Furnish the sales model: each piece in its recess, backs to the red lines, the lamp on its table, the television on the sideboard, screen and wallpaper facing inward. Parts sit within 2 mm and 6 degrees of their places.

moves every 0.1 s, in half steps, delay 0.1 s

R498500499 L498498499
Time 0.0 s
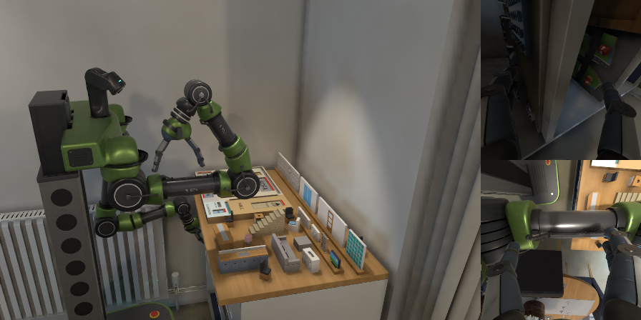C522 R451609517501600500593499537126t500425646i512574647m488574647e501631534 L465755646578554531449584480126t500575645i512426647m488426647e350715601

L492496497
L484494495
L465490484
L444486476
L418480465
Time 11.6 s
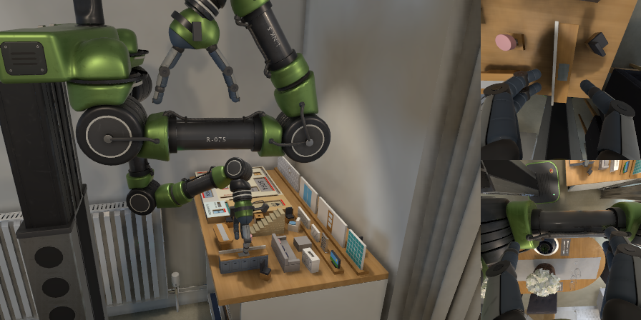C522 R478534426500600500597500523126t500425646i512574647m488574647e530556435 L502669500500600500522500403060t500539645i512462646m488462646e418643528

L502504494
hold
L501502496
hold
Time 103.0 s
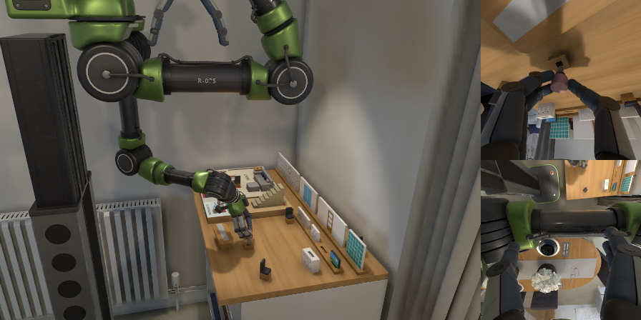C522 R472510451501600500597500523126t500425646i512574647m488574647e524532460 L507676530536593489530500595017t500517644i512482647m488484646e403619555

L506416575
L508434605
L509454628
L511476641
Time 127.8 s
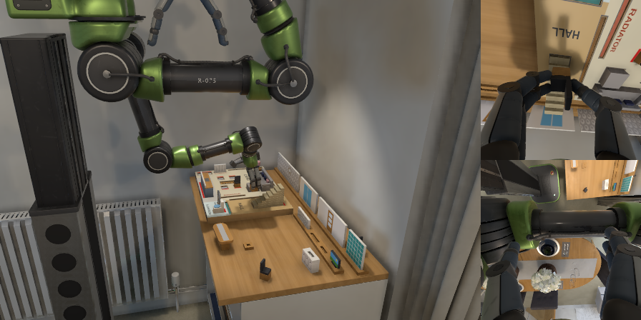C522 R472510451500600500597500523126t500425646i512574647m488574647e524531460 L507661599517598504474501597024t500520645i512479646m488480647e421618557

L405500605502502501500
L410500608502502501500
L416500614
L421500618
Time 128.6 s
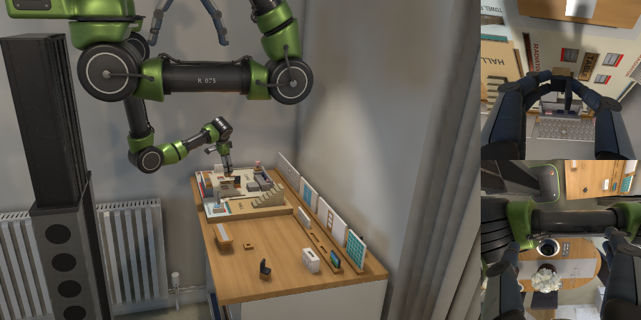C522 R472510451501600500597499523126t500425646i512574647m488574647e524532460 L482664637517599503476501597024t500520645i512479646m488480647e413619560

L454558621
L464558606
L477546578
L488530554
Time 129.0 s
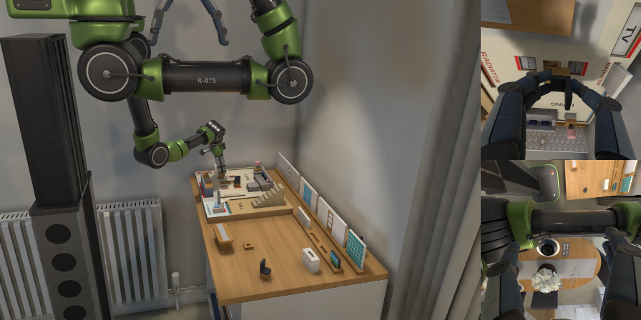C522 R472510451501600500597499523126t500425646i512574647m488574647e524531460 L475674656517599503477500597024t500520645i512479646m488480647e417617568

L496514528
hold
L499500502
hold
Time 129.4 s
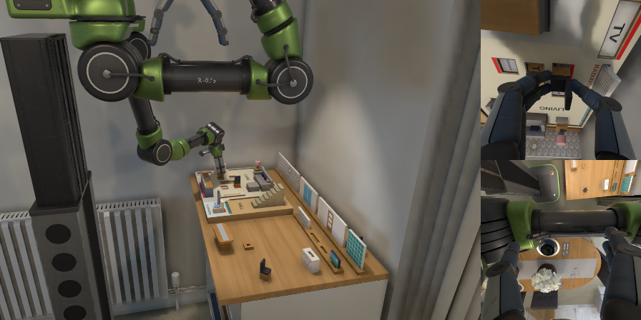C522 R472510451501600500597499523126t500425646i512574647m488574647e524531460 L475676660517598504477500597024t500520645i512479646m488480647e419617570

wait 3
L499498497
hold
hold
L501502498497506498500
L500508500495510497500
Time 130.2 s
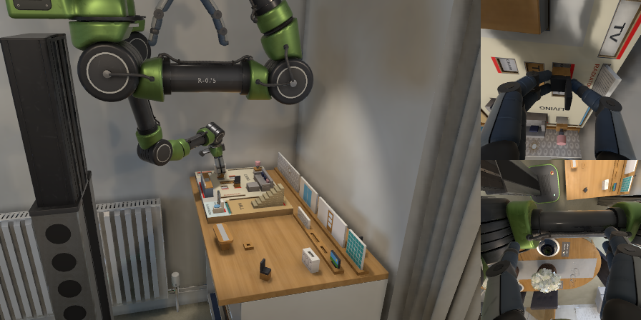C522 R472510451501600500597500523126t500425646i512574647m488574647e524531460 L475676660517598504477500597024t500520645i512479646m488480647e419617571

L500512500t500488496i500511496
L498514499
L499512497
L498510499
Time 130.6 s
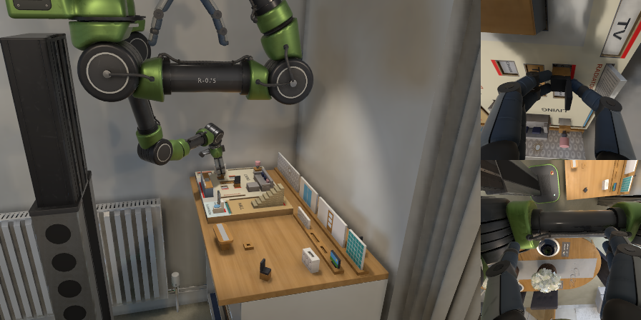C522 R472510451501600500597499523126t500425646i512574647m488574647e524531460 L476679660518598501481502598024t500520645i512479646m488480647e419617571

L498510499
L498512499
hold
hold
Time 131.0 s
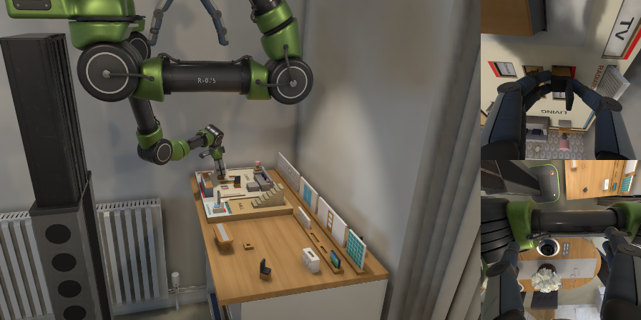C522 R472510451501600500597499523126t500425646i512574647m488574647e524532460 L476680660519598501481502598024t500521645i512479646m488480646e419617572

hold
hold
hold
L497500501
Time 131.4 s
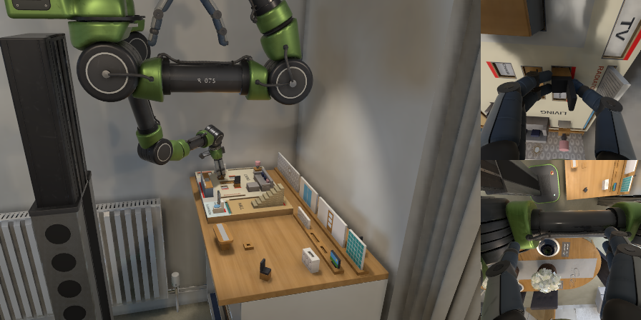C522 R472510451501600500597499523126t500425646i512574647m488574647e524532460 L476680660519598501481502598024t500521645i512480645m488481646e419617572

L496496502
L496496502504500501500
L498498499509502501500
L499502494511502502500
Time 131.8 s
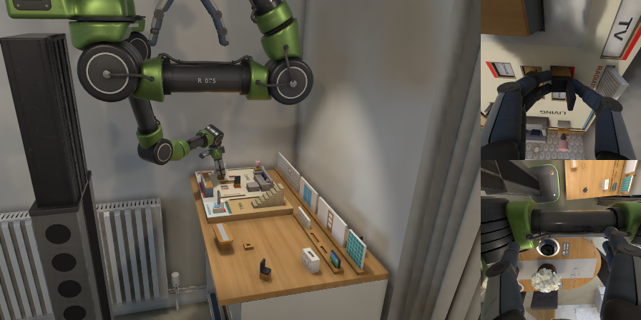C522 R472510451500600500597500523126t500425646i512574647m488574647e524532460 L476680661518598503481500598024t500521645i512479646m488480646e419617571

L500504493511500502500
L499506494509500501500
L499506494
hold
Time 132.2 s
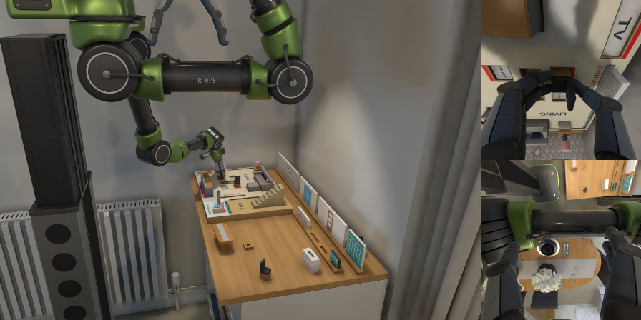C522 R472510451501600500597499523126t500425646i512574647m488574647e524531460 L476681660517598508482495598024t500521645i512479646m488480646e418617569

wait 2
L498498499t500493498i500505499m500505499
L498494499t500501500i500501500m500501500
L498492499t500502500i500499500m500499500
L498488499t500503500i500497500m500497500
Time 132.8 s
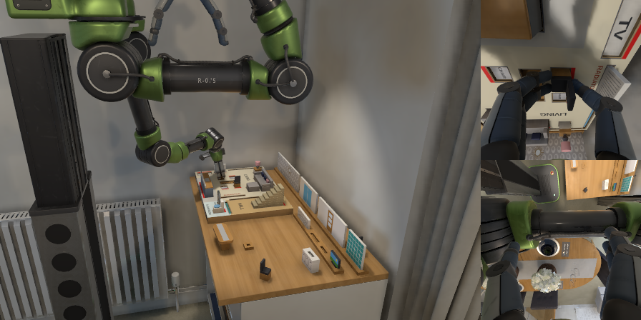C522 R472510451501600500597500523126t500425646i512574647m488574647e524532460 L476681660517598508482495598026t500523645i512479646m488480647e418617569

L498486499t500503500i500496500m500496500
L498480499t500504500i500495500m500494500
L498460499i500497500
L499436497
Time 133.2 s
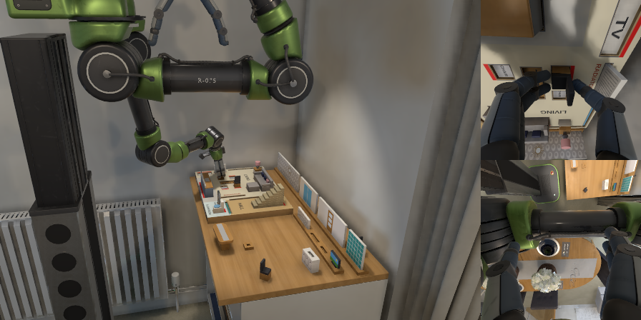C522 R472510451501600500597500523126t500425646i512574647m488574647e524531460 L476678660517598508482495598035t500526646i512475646m488475647e417617569

L499416497
L502408494499502502500
L514410483498508506500
L528420468495514511500i500499501
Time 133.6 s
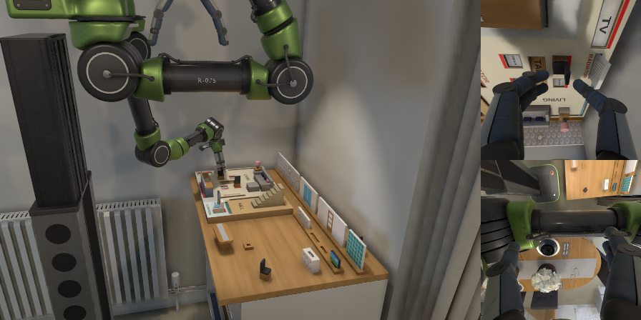C522 R472510451501600500597499523126t500425646i512574647m488574647e524531460 L476665659517598508483495598037t500528646i512474646m488473647e418617569

L549442446495524516500
L567462427496534517500
L583482409496542517500
L593492398497548515500
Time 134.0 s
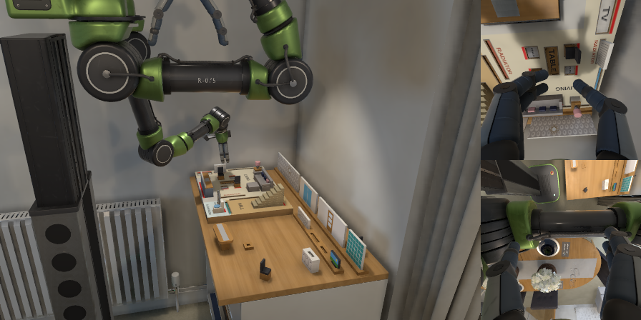C522 R472510451501600500597500523126t500425646i512574647m488574647e524532460 L487655648508600504501496600038t500528646i512473647m488473647e421617568

L596496393497550512500
L597498392498550511500
L597498392497550508500
L597500392497550505500
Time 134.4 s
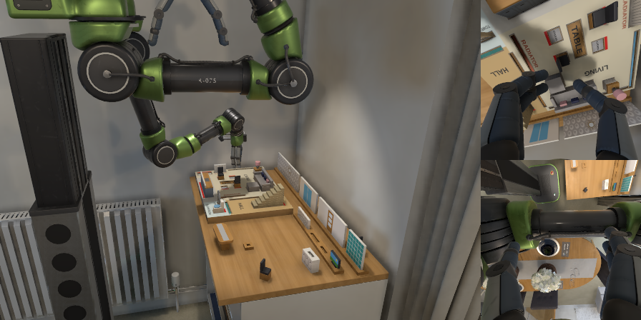C522 R472510451501600500597500523126t500425646i512574647m488574647e524531460 L501655632502600501527498596038t500528646i512473647m488473647e426616566

L597498392498550503500
L597498392499550502500
L598498390498552499500
L597498392499552497500
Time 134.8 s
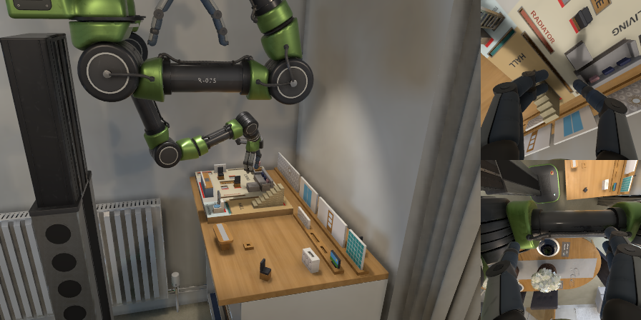C522 R472510451501600500597499523126t500425646i512574647m488574647e524531460 L518655614499600501554500584038t500528646i512473647m488473647e432615564

L596506390501550496500
L597512392503550492500
L596528390504550491500
L594542392506550487500
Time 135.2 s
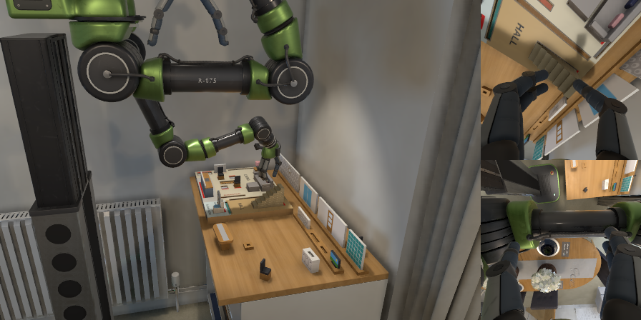C522 R472510451501600500597499523126t500425646i512574647m488574647e524531460 L535656595501600502577498564038t500528646i512473647m488473647e438613561

L593558391507550483500
L591568394508550481500
L581570405507544478500
L569564421508538477500
